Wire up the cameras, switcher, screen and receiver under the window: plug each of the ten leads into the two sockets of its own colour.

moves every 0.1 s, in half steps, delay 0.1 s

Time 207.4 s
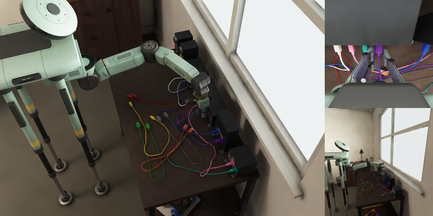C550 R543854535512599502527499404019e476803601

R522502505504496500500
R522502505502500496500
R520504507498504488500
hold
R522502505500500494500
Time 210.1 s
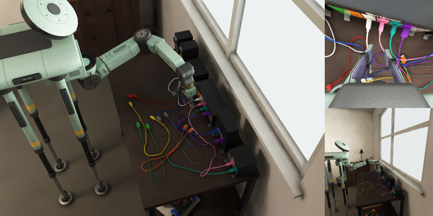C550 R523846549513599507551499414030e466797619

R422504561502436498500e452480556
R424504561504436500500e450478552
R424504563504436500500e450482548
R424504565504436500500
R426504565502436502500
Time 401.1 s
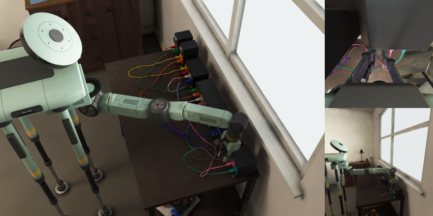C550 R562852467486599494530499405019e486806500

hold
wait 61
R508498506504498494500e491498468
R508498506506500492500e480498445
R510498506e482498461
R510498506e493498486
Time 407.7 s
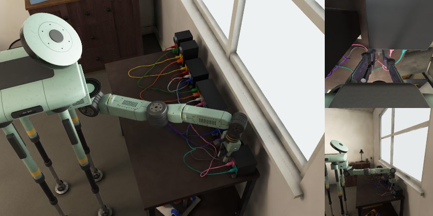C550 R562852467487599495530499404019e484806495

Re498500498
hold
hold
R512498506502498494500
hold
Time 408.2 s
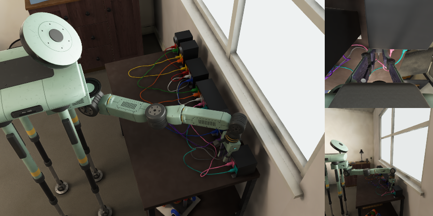C550 R562852467487599496529500404019e484806493

hold
hold
R500496502500500500500
R490494496498500506500
R480492493498500512500e520498549
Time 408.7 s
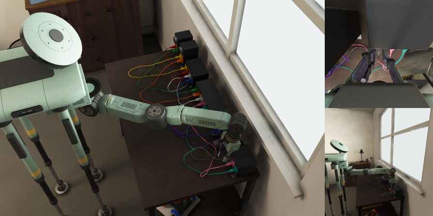C550 R561852467486599495530500405019e483806492

R476490493496500512500e526494563
R486498497498500506500e523500571
R496500498500500496500e523504581
R498502500503500484500e522504603
R496508502507500476500
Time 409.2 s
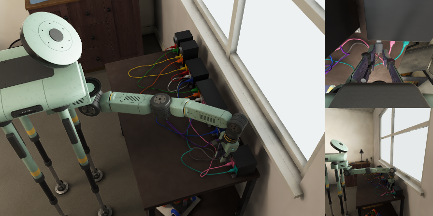C550 R558850466484599496530501404019e489805508

R496510502507500474500
R496508500505500476500
R496506500503502486500
hold
hold
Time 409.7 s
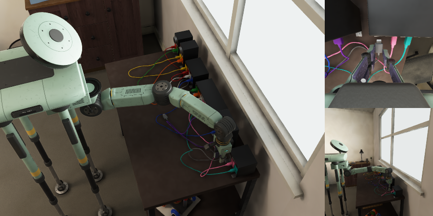C550 R557852466503600501529500404019e491805528

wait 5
R502500502
hold
hold
hold
hold
R508500502498498506500
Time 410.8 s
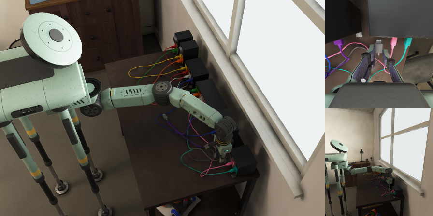C550 R557853466503600501529500404019e491805528

R516498503494498510500
R516500501
R512500504
R510500504
R510500504
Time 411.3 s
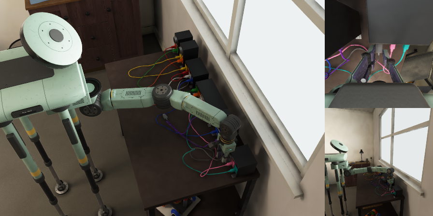C550 R560852467498600498530499404019e491806523

R510502502502500498500
R514502503502500496500
hold
hold
R504500502500500498500
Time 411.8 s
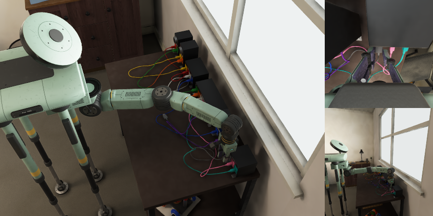C550 R561852467497600499529500404019e491806520

R500500500
R500500498
R500500500
R502500500
R504500502
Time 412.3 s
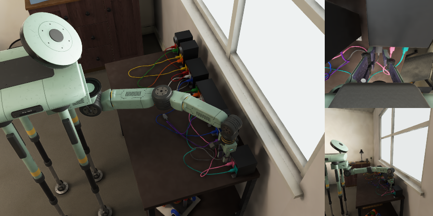C550 R561852467498600499530500404019e491805521

R510500502500500498500
R514502503500500496500
R514502503
hold
hold
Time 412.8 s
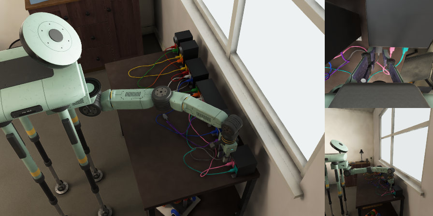C550 R561852467497600499530500404019e491806520

R516502505502500492500
R520502509
R522502511500500488500
R524504511499502486500
R528502511502500490500
R530500509504496496500
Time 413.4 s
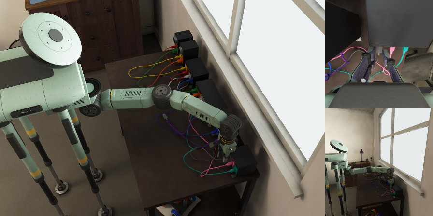C550 R561853467500600499529499404019e491806522

R530502511504498492500
R529504513501502484500
R529504513
R528502511502498490500
hold
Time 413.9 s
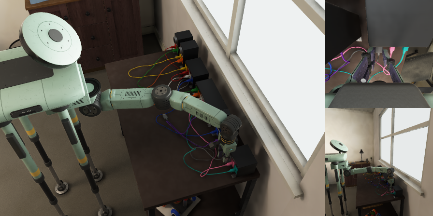C550 R561852467499600499528499404019e491806521

hold
hold
R529504513499500484500
R529504513495500482500
R531504513498498488500
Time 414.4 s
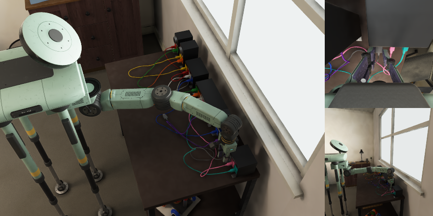C550 R561852467499600499529499404019e491806522

R526502509504496496500
hold
R518502509500500492500
hold
hold
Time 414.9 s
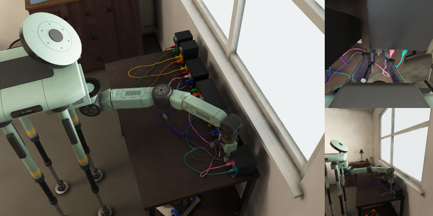C550 R563853467501600497530497405019e491806523

hold
R508500504500500496500
R498500500500500498500
R496500498
R498500500500500500500
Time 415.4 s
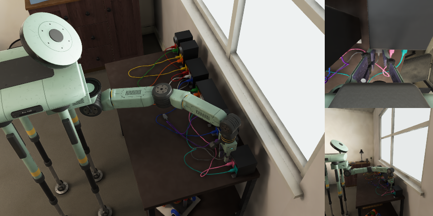C550 R563853467502600497530496405019e491806525

R498500500
hold
R498500500500500502510
R498500500500500502506
hold
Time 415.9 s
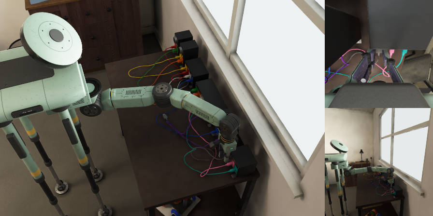C550 R563853467502600497530496405019e491806525

hold
R500498498
R500492498
R494484504
R477466523500496500500
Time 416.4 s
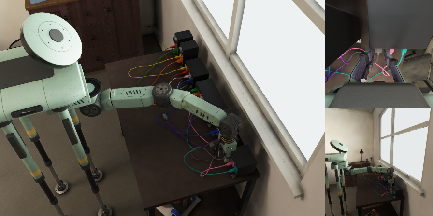C550 R562852467502600497530497405025e491805524

R458454544500490498500
R438466560502474496500
R425492569504456496519
R423504571506444496500
R425506569506438496500
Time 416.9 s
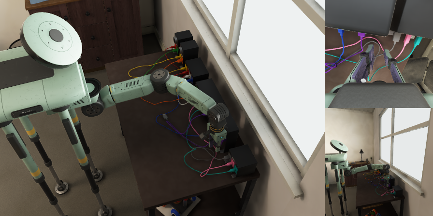C550 R550845479505600499547497412025e489800547

R427506569506436496500
R429508571508438496500
R429506571508436498500
R431506571508436500500
R433506575510436500500
